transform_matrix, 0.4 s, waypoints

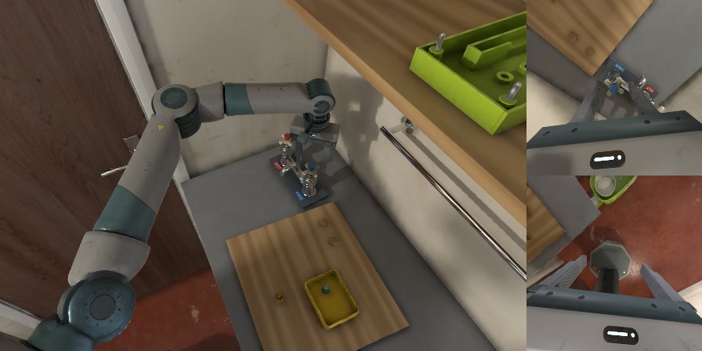R 362 2 328, 0 0 -100, 0 -100 0, 128. L 299 839 167, 0 0 -100, -100 -4 0, 66. Camera 431 202 956, -26 55 -79, 93 36 -5
right matrix: 1.000 -0.001 -0.002 0.362 -0.001 -1.000 -0.001 0.002 -0.002 0.001 -1.000 0.328; gripper: 0.128
left matrix: 0.035 -0.999 0.000 0.299 -0.999 -0.035 -0.001 0.839 0.001 0.001 -1.000 0.167; gripper: 0.066

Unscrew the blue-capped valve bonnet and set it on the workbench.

right matrix: 1.000 -0.002 -0.003 0.362 -0.002 -1.000 -0.001 0.003 -0.003 0.001 -1.000 0.328
left matrix: 0.081 -0.997 0.001 0.301 -0.997 -0.081 -0.001 0.841 0.001 -0.001 -1.000 0.093
